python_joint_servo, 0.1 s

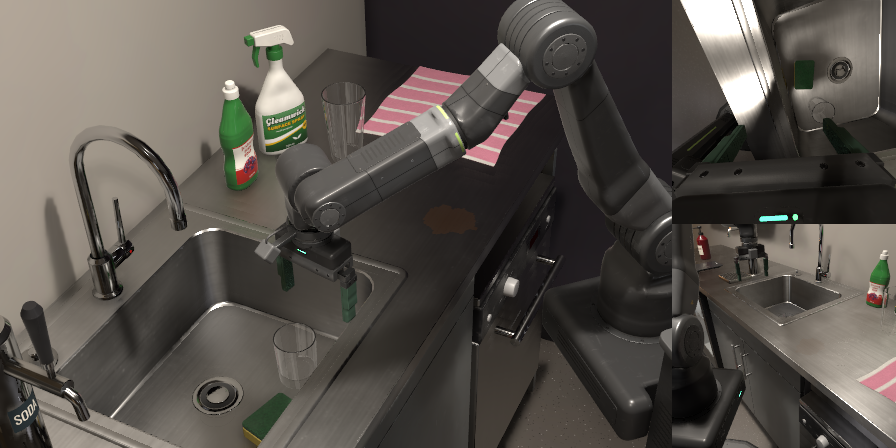R joints -92 37 73 0 70 148, 103 544 1040, 0 0 -100, 83 57 0, 110. Torso joints 481. Camera -1030 797 2077, 77 -20 -61, -29 -96 -5
arm.servo_j([-1.611, 0.647, 1.273, -0.002, 1.223, 2.582])
arm.gripper.move(0.110)
torso.move(0.481)

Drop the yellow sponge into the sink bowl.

finish()
